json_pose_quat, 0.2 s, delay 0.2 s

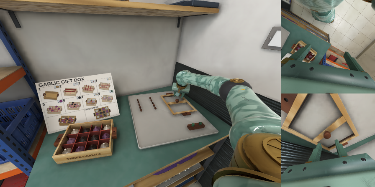R 501 -725 87, 23 -36 -91, 84 54 0, 44. L 311 155 417, 0 0 -100, 0 100 0, 110. Base. Head -40 32. Camera 160 -58 534, 65 -55 -53, -65 -76 0
{"right": {"position": [0.501, -0.725, 0.087], "rotation": [0.190, 0.469, 0.856, -0.106], "gripper": 0.044}, "left": {"position": [0.311, 0.155, 0.417], "rotation": [0.001, 0.001, -1.000, 0.001], "gripper": 0.110}, "base": [0.000, 0.000, 0.000], "head": [-0.701, 0.555]}

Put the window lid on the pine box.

{"right": {"position": [0.502, -0.722, 0.063]}}
